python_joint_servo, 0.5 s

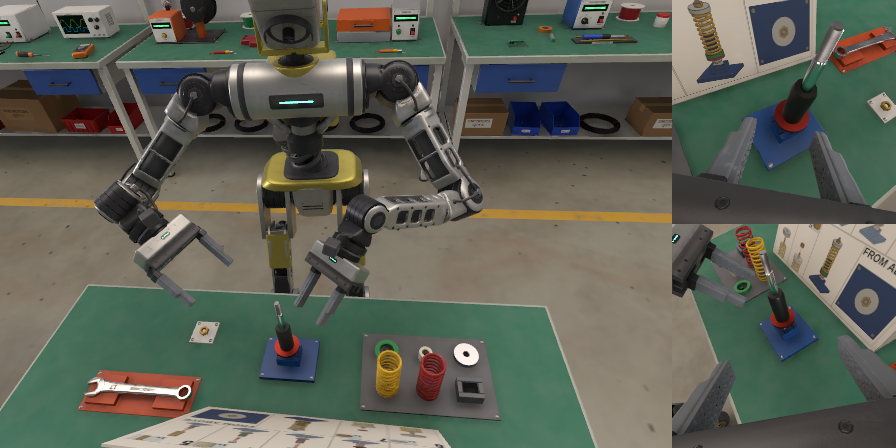R joints 21 41 -10 117 -101 76 -28, 451 -159 186, 37 71 -60, 89 -46 0, 95. L joints 36 31 -47 115 -141 66 15, 482 30 125, 53 -53 -66, -70 -71 0, 50. Torso joints 414. Base. Camera 917 106 740, -74 -3 -67, 0 100 -5
right.servo_j([0.372, 0.723, -0.172, 2.046, -1.756, 1.329, -0.489])
right.gripper.move(0.095)
left.servo_j([0.636, 0.537, -0.823, 2.011, -2.456, 1.144, 0.254])
left.gripper.move(0.050)
torso.move(0.414)
base.move(0.000, 0.000, 0.000)

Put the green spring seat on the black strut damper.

right.servo_j([0.372, 0.723, -0.173, 2.046, -1.757, 1.329, -0.489])
left.servo_j([0.426, 0.882, -0.661, 2.080, -2.318, 0.945, 0.192])
left.gripper.move(0.060)
